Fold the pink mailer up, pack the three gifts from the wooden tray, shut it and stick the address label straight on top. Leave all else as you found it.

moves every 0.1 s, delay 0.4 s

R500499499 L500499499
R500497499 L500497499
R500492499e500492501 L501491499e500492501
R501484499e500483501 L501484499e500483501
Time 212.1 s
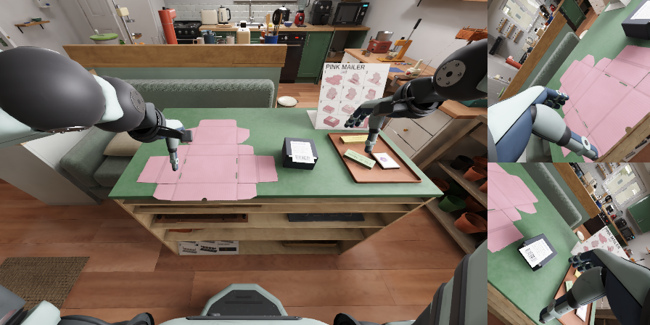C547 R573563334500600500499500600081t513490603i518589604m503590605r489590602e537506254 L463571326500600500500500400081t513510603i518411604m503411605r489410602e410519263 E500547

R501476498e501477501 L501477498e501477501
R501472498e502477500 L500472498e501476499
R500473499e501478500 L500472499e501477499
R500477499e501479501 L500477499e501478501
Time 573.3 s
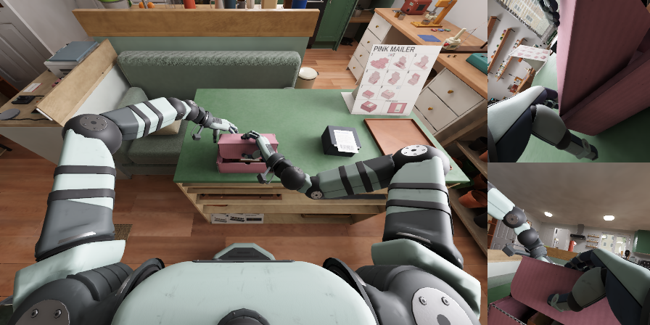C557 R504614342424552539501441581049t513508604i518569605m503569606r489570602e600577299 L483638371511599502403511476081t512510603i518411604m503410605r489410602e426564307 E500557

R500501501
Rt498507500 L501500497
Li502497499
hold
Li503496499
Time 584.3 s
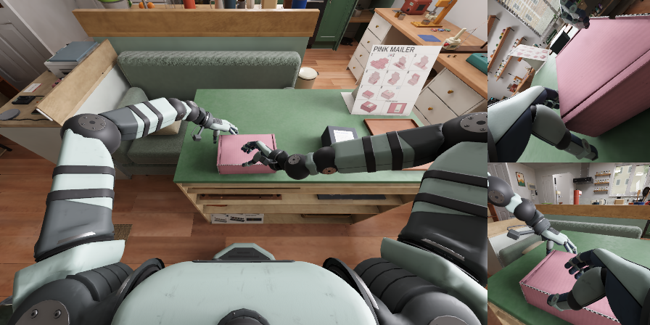C557 R504619334423564503500495600053t512506605i518573606m503571606r489567601e599553296 L483638370510599502403510476081t512510603i518410604m503410605r489410602e425564307 E500557

Rm500501500r501500495
Rr500501496
hold
hold
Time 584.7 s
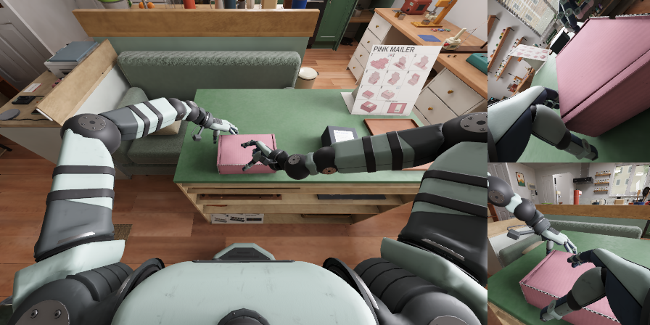C557 R504619334423564503500495600081t512490603i520587605m505589605r491533561e599553296 L483638370510600502403510476081t512510603i518411604m503410605r489410602e425564307 E500557

R518485500501501498500t500507501i500494501m500497500e517493484 L492479504t500492502i500503501m500503500r500503500e500495498
R537473502503502496500t500511501i500491501m500493500 L484459507t500490501i500505501m500505500r500505500
R553475503507504492500t500513501i500488501m500490500 L476450499501498500500t500491501
R559488504510505488500t500512500i500489500m500489500 L471457484500495501500t500494500i500505500m500505500r500504500
R560495507512505485500t500512500i500489500m500489500 L465470471499491501500t500494500i500505500m500505500r500504500
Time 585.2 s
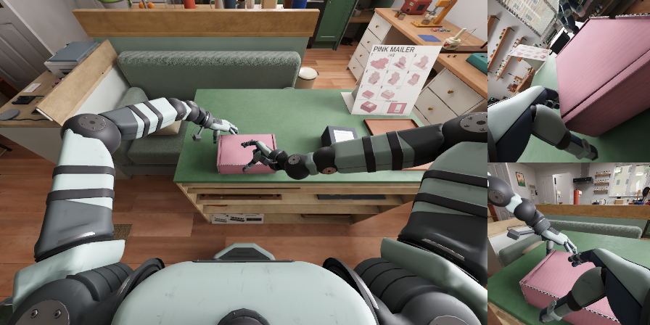C557 R504619334423564503500495600081t512490603i520590604m505590605r491534555e599553296 L483638370510600502403510476081t512510603i518411604m503410605r489410602e425564307 E500557

R560497509513505484500t500512500i500489500m500489500 L461482463499488502500t500494500i500505500m500505500r500504500
R560498509513506484500t500512500i500489500m500489500 L460489459499487502500t500494500i500505500m500505500r500504500
R560498508512507484500i500489500m500489500 L460489457498487502500t500494500i500505500m500505500r500504500e456495457
R561498508512506485500t500504500i500495500m500489500 L461489457498487502500t500493500i500505500m500505500r500504500e460501456
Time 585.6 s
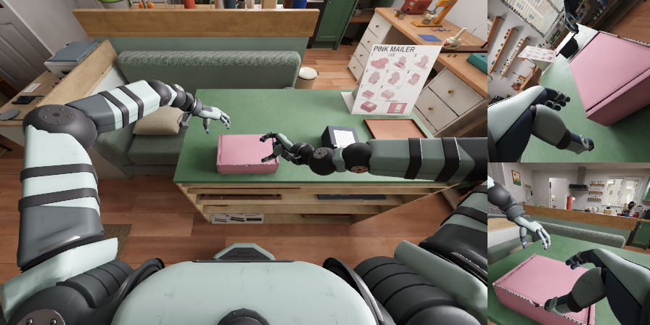C557 R523611336431571513504485599064t513503604i520577605m505580605r491534555e614549280 L474621370509600503404510473072t512500604i517416605m503415605r489415603e417554302 E500557

R561498508512506485500t500503500i500495500m500495500 L461490457498487502500i500505500m500505500r500504500
R561498508513506484500i500496500m500495500 L461490458499486502500t500495500i500505500m500505500r500504500
R560498508513506484500t500503500m500497500 L461490458498486502500t500496500i500505500m500505500r500504500
R560498508513506484500i500499500m500498500e498540467 L460490457498487502500i500505500m500505500r500504500
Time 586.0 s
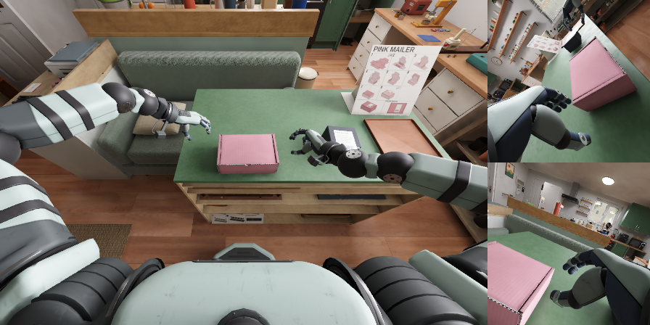C557 R550611341450581532506467594037t512516604i520564605m505567605r491534555e626558261 L458615354506600502411507456059t512494604i517423605m503422605r489420602e398548285 E500557

R561499509513506484500t501512497i499494498m500494498r500500498e496529473 L460491457498487502500t500497500i500505500m500505500r500504500
R561499509512506484500t500501500i501500500m500499500r501500500e495523479 L461491458498487503500t500497500i500505500m500505500r500504500
R557499508512506485500t501506499i500496499m500496499 L464491460498487503500t500497500i500505500m500505500r500505500
R536498505508504491500t500496501i501503501m500502501r500500501 L476494474499492502500t500497500i500505500m500505500r500505500
